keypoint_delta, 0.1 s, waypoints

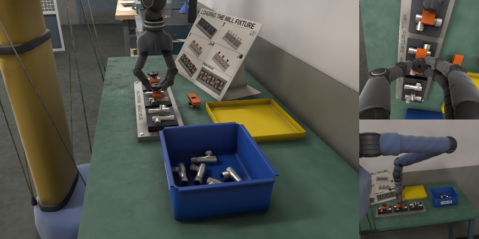R -76 365 927, 0 100 0, 96 0 27, 28, tips 0 -27 176, 15 24 177, -15 24 177. Base. Camera 456, 0 47 88, 100 0 0

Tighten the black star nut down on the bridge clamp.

R502500499512500510487500488t500518494i500489497m500488496 B500500500
